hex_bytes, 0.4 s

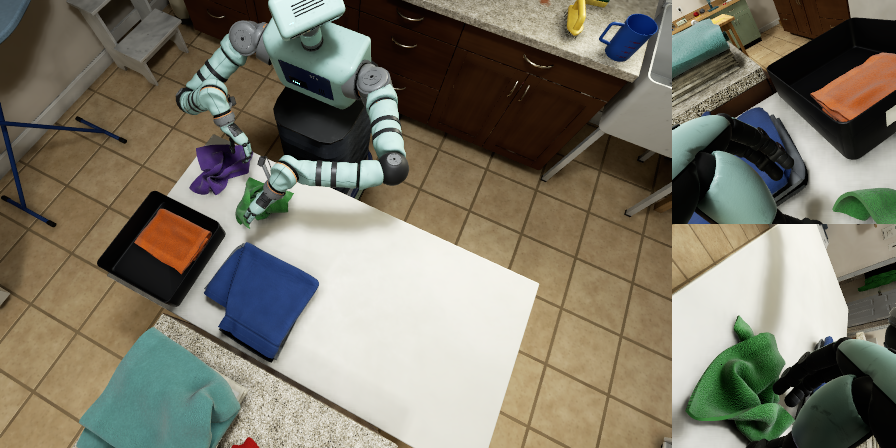R -305 1072 675, -21 94 -27, 80 0 -60, 40, tips 12 13 105, 18 66 105, 3 66 105. L -240 1070 478, -32 93 20, 52 0 85, 45, tips 13 -10 105, 18 -68 106, 3 -68 106. Base. Camera 2014, 1 93 37, 100 -1 0

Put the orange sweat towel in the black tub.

8177FD7E48027F57FB7F880080080080080080080080080080C81F7F18008008007068008008008008008008008008008DD803800
